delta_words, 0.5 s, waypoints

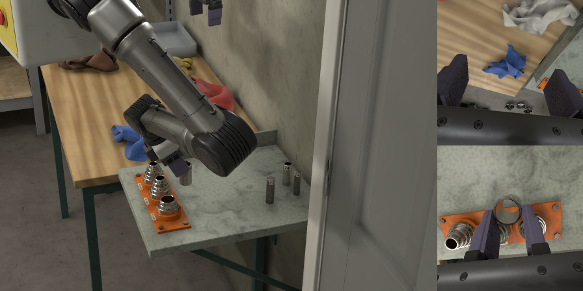R -91 931 1519, 43 89 16, 33 1 -94, 30. L -33 728 2023, 0 100 0, 51 0 -86, 94. Camera 1057, 0 50 87, 100 -1 0

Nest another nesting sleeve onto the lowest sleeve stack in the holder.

R left 43 down 12 near 45 tipaway 0 close 11 L right 0
